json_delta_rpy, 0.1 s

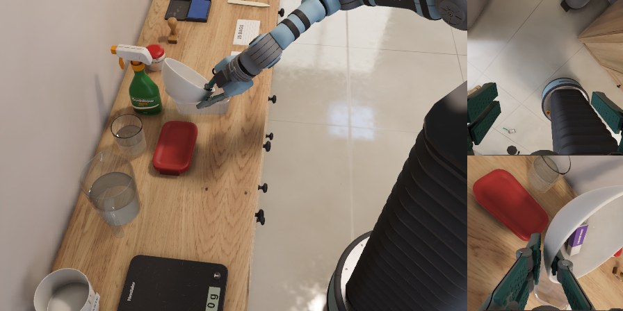R 361 -606 121, 43 -48 -77, -13 -87 47, 12. L 552 211 201, 0 0 -100, 0 -100 0, 120. Camera 795 98 991, -35 -48 -80, -79 61 -2

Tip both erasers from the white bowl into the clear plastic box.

{"right": {"position": {"x": 1.3, "y": 0.4, "z": -0.2}, "rotation": {"roll": 0.3, "pitch": -5.0, "yaw": 0.2}, "grip": 0.00}}
